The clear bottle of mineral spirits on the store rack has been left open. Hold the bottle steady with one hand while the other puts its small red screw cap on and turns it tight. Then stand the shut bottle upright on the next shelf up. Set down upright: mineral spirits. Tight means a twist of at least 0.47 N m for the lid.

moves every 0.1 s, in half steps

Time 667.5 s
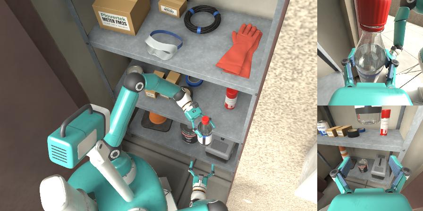C559 R514899390518512598598501482096e522825313 L520843412556523420418500443067e440777443

L478376502500476500500
R498498499 L478376506500476500500
L479376509501478498500
L482376512501480498500
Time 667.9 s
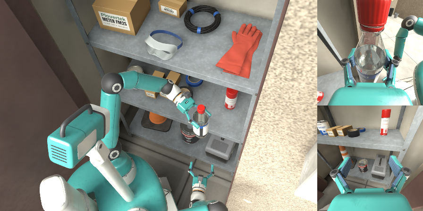C559 R513899390517512598598500482096e522826312 L515817414569524432430500429067e420761431

L484376518501482498500
L486378520499482497500
L486378525498482499500
L487378527500484500500
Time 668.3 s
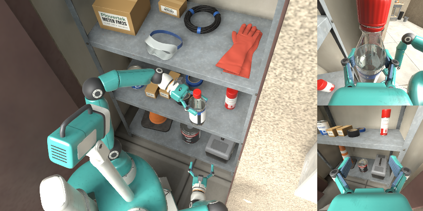C559 R513899390517512598598501482096e522826312 L512791418578524442441499419067e405755422

L492378531501484498500
L494380536499484497500
L495384545498482499500
L497388552500480500500
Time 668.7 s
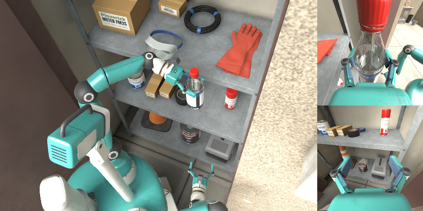C559 R513899390517512598598501482096e522826312 L511766426585524453451499413067e399754418

L500392560501480498500
L506398571499478497500
L513414587499476497500
L521432601499474497500
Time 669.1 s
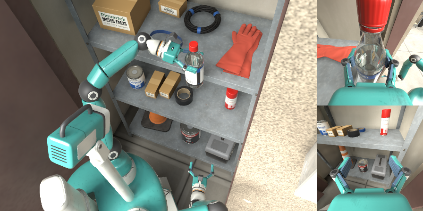C559 R513899390517512598598501482096e522826312 L512745442591524467466500406067e405755421

L527456607499472497500
L532482609501474498500
L532502605501478498500
L527516595501480498500
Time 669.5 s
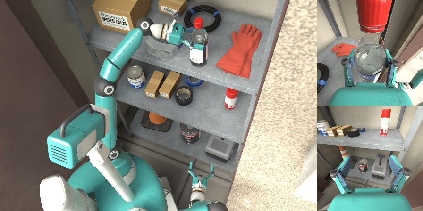C559 R513899390517512598598501482096e522826312 L519741466596524484484499401067e418760430

L518524569501484498500
L509530538
L502528516501496498500
L499524504
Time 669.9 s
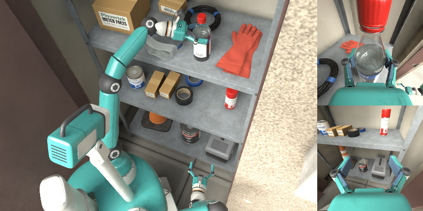C559 R513899390517512598598501482096e522826312 L522747476597524491491500400067e421762433

L496514499
hold
hold
hold
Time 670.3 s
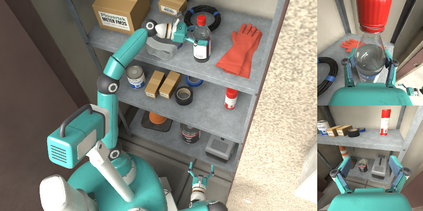C559 R513899390517512598598501482096e522826312 L522750476597523492492500400067e419761432

L498496499500500500500
hold
hold
hold
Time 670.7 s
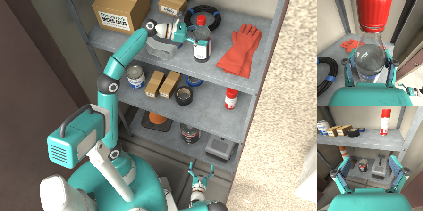C559 R513899390517512598598501482096e522826312 L522750476597523492492500400067e419761432

L498498499500500500529
hold
hold
hold
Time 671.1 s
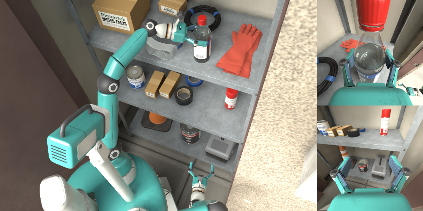C559 R513899390517512598598501482096e522826312 L522750476597523492492500400078e419761432

hold
hold
L489494500
L468492500
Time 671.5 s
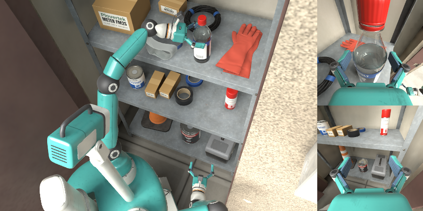C559 R513899390517512598598501482096e522826312 L521750476597523492492500400096e419761432

L444488500
R498496499 L423484498
L417484493
L420486486500500500500
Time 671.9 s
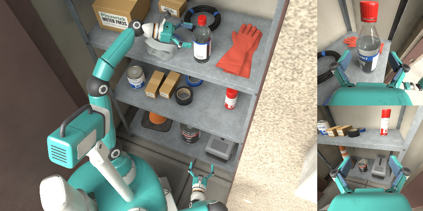C559 R513899390517512598598501482096e522826312 L509748476597523492492500400096e408757427

L428486480
L440488478
L452490479
L466490482
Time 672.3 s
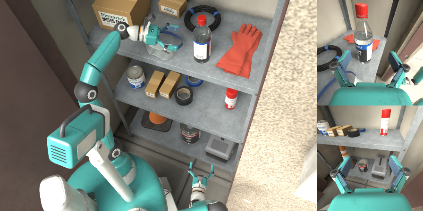C559 R513899390517512598598500482096e522826312 L493745471597523492492500400096e398754419

L477494487
L490496494
L496496499
hold
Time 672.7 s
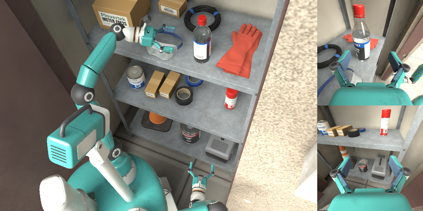C559 R513899390517512598598500482096e522826312 L490745470597523492492500400096e396754417

hold
hold
hold
hold
